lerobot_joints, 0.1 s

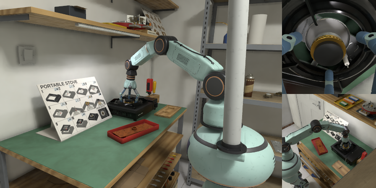R joints 25 55 58 3 58 -26, 610 -291 102, 8 -3 -100, 100 0 8, 100, tips 0 -58 145, 50 30 147, -50 30 148. Torso joints 314. Base. Camera -70 847 443, 45 -87 -22, -88 -47 4
{"j1.pos": 25.5, "j2.pos": 55.1, "j3.pos": 58.3, "j4.pos": 2.9, "j5.pos": 57.7, "j6.pos": -26.4, "grip.pos": 71, "thumb_x.pos": 0.0, "thumb_y.pos": -57.6, "thumb_z.pos": 145.5, "index_x.pos": 50.2, "index_y.pos": 29.9, "index_z.pos": 147.3, "middle_x.pos": -50.5, "middle_y.pos": 29.7, "middle_z.pos": 147.6, "t1.pos": 313.7, "forward.pos": 0.0, "left.pos": 0.0, "turn_left.pos": 0.0}

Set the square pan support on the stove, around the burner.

{"j1.pos": 25.6, "j2.pos": 56.8, "j3.pos": 55.5, "j4.pos": 3.4, "j5.pos": 60.2, "j6.pos": -26.7, "grip.pos": 100, "thumb_x.pos": 0.0, "thumb_y.pos": -92.0, "thumb_z.pos": 136.6, "index_x.pos": 91.4, "index_y.pos": 54.9, "index_z.pos": 128.3, "middle_x.pos": -91.4, "middle_y.pos": 54.8, "middle_z.pos": 128.5, "t1.pos": 313.6, "forward.pos": 0.0, "left.pos": 0.0, "turn_left.pos": 0.0}
